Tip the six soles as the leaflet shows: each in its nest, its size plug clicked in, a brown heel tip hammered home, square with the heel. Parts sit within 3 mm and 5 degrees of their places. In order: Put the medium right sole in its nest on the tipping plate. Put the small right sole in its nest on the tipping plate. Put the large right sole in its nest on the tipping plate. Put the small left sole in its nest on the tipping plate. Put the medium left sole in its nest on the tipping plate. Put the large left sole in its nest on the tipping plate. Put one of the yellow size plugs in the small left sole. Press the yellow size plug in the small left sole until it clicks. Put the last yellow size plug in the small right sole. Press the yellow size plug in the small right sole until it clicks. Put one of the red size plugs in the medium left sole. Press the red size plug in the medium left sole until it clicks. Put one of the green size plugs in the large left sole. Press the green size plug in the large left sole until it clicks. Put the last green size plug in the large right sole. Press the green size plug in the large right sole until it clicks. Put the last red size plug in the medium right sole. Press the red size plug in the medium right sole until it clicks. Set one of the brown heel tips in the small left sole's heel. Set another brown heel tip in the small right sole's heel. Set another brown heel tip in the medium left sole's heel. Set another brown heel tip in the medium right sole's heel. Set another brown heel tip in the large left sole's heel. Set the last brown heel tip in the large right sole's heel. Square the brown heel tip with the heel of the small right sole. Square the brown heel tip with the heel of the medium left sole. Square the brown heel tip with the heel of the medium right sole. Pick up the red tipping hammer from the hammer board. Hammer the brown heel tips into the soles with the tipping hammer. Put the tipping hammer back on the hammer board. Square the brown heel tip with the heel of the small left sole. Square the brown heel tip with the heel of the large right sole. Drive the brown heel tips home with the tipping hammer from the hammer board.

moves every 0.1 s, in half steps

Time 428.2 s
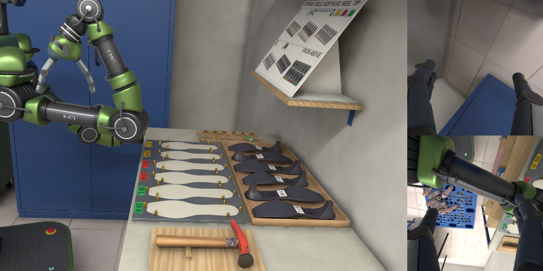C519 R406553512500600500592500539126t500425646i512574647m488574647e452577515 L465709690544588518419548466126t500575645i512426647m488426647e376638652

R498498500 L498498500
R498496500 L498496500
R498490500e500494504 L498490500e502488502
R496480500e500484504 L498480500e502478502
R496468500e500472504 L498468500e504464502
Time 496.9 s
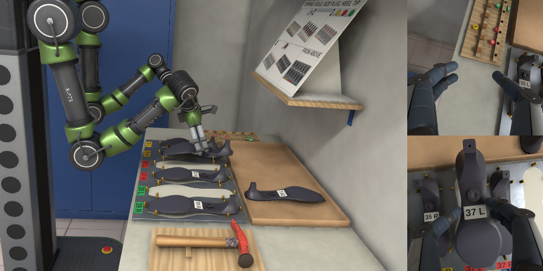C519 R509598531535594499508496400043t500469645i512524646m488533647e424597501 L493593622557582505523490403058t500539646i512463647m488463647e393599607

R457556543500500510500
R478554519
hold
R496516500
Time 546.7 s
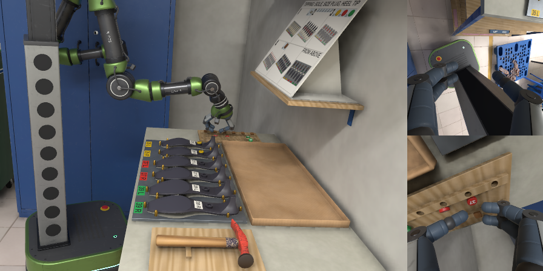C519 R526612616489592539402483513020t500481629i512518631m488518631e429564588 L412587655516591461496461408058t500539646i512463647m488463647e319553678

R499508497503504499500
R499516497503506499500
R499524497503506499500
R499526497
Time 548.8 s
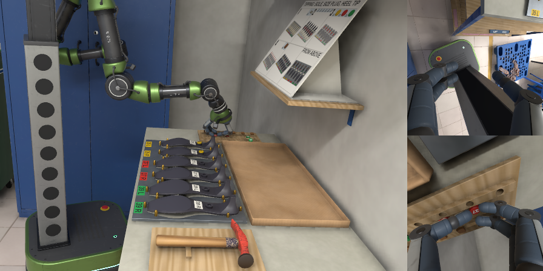C519 R526616615491591540403483516007t500487629i512514631m488507630e428564588 L412587655516591461496461408058t500539646i512463647m488463647e319553678

R498450495500502500500
R495432474500510500500i500496498
R489428446498518499500
R482444407497530501500
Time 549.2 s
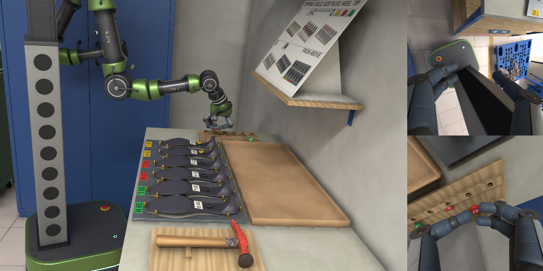C519 R526608612493591540403484520007t500487629i512514631m488507630e427564587 L412587655515591460496461408058t500539646i512463647m488463647e319553678

R476464379497540501500
R473480359497546501500
R472488352496550500500
R473494350495550502500
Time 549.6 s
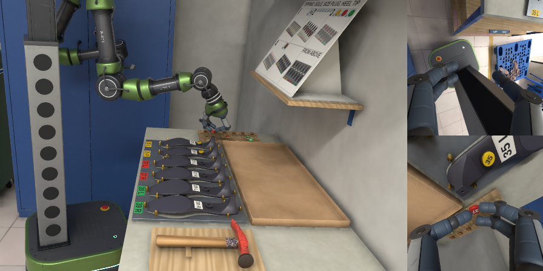C519 R522603588503592540412484545007t500487629i512514631m488507630e421565585 L412587655516591461496461408058t500539646i512463647m488463647e319553678

R473498350495550502500t500502499
R472502352495550502500i500496498m500499500
R473502350496550500500
R473504350496550500500
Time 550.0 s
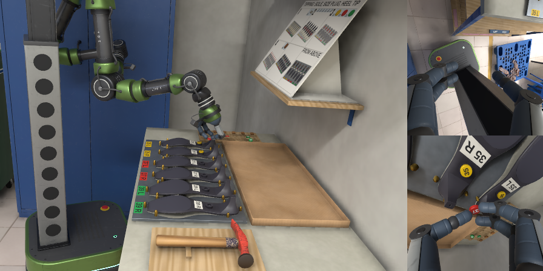C519 R518603564513593536428484568006t500487629i512514631m488507630e418565584 L412587655516591461496461408058t500539646i512463647m488463647e319553678

R471506349496550500500
R473510354495550502500
R474516363495546502500
R482532398496536500500
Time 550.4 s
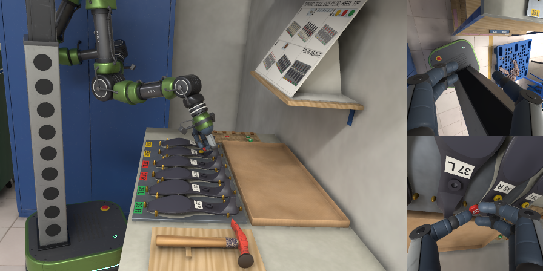C519 R514605541521593530449485584006t500487629i512514631m488506630e419565582 L412587655516591461496461408058t500539646i512463647m488463647e319553678

R487546435496522500500
R493540469
hold
Rt500501500m500501500
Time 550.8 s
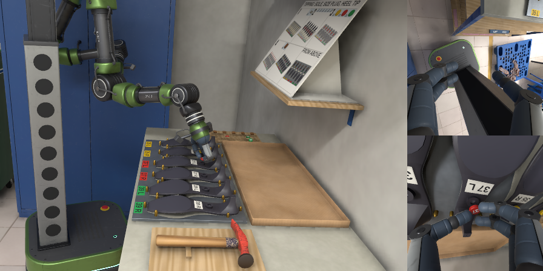C519 R513611535523594527454486588006t500487629i512514631m488506630e420565581 L412587655516591461496461408058t500539646i512463647m488463647e319553678

hold
hold
R497502501500500504500
R497506501502500507500
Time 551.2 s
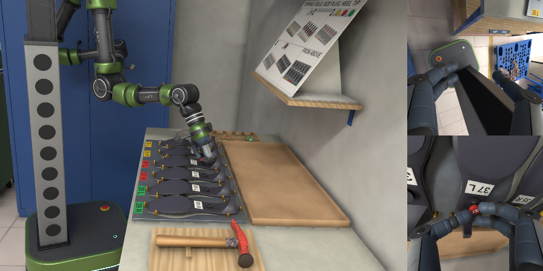C519 R513611535522594527455486588007t500486630i512513631m488507630e420565581 L412587655516591461496461408058t500539646i512463647m488463647e319553678

R498510499
R498512499
R498510499
hold
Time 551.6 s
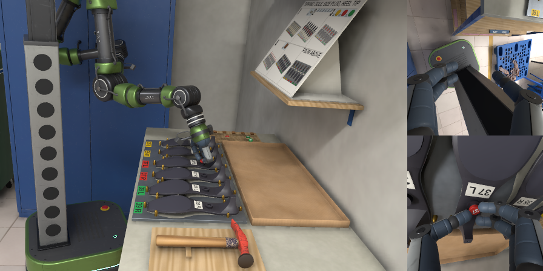C519 R513613535520594527455484588007t500487629i512513631m488507630e421565581 L412587655516591461496461408058t500539646i512463647m488463647e319553678

hold
hold
Ri500497498
Rt500501500i500499500
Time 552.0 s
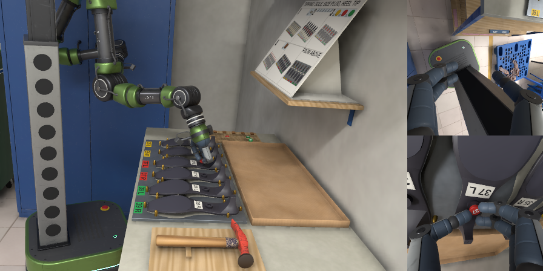C519 R513613535520594527455484588007t500487629i512513631m488507630e421565581 L412587655516591461496461408058t500539646i512463647m488463647e319553678

Rt500499500i500501500m500501500
Rt500497500i500502500m500503500
Rt500496500i500504500m500504500
R499500502t500495500i500505500m500505500
